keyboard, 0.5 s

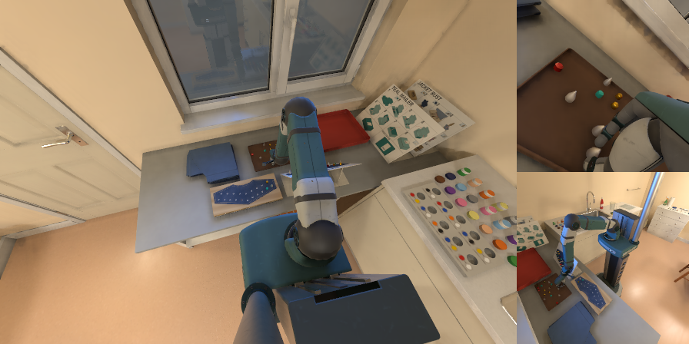R 90 910 607, 0 100 0, -8 0 100, 8, tips 15 30 124, 15 62 125, 7 44 73. Base. Camera 933, 0 86 51, 100 0 0

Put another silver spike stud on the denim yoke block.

> f4 x4 index 0 1 0 middle 0 0 -2
